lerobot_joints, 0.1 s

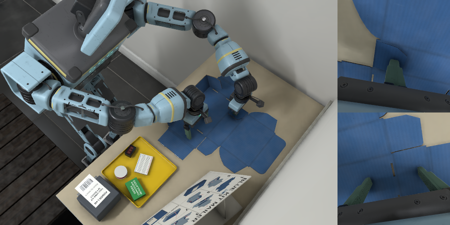R joints 112 -15 -101 54 -102 75 -104, 554 131 16, 22 -1 -97, -6 -100 0, 109. L joints 122 29 -117 57 106 -71 21, 648 302 22, 1 2 -100, -6 -100 -2, 0. Torso joints 388. Base. Camera 851 -546 1330, -29 43 -86, 80 60 3
{"right_j1.pos": 112.1, "right_j2.pos": -14.9, "right_j3.pos": -101.5, "right_j4.pos": 54.4, "right_j5.pos": -101.9, "right_j6.pos": 75.2, "right_j7.pos": -103.8, "right_grip.pos": 99, "left_j1.pos": 121.6, "left_j2.pos": 29.3, "left_j3.pos": -117.1, "left_j4.pos": 56.8, "left_j5.pos": 106.1, "left_j6.pos": -70.7, "left_j7.pos": 21.0, "left_grip.pos": 0, "t1.pos": 387.6, "forward.pos": 0.0, "left.pos": 0.0, "turn_left.pos": 0.0}

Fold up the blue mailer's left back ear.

{"right_j1.pos": 110.0, "right_j2.pos": -16.4, "right_j3.pos": -102.8, "right_j4.pos": 51.2, "right_j5.pos": -101.9, "right_j6.pos": 74.5, "right_j7.pos": -105.7, "right_grip.pos": 100, "left_j1.pos": 120.8, "left_j2.pos": 28.7, "left_j3.pos": -116.9, "left_j4.pos": 55.3, "left_j5.pos": 106.3, "left_j6.pos": -70.7, "left_j7.pos": 20.1, "left_grip.pos": 0, "t1.pos": 386.4, "forward.pos": 0.0, "left.pos": 0.0, "turn_left.pos": 0.0}
